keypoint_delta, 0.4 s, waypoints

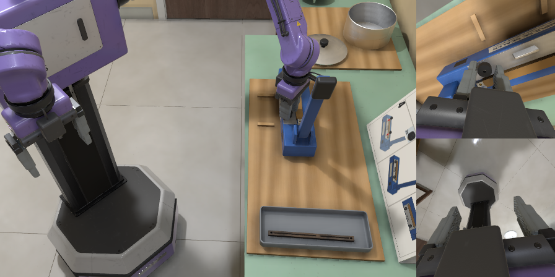R -280 586 449, 0 100 0, -74 0 -67, 94. L 201 869 797, 0 100 0, 62 0 78, 31. Base. Camera 957, -2 78 63, 100 3 0

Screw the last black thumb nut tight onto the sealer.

R499501499 L500500500480500510520500490 B500500500
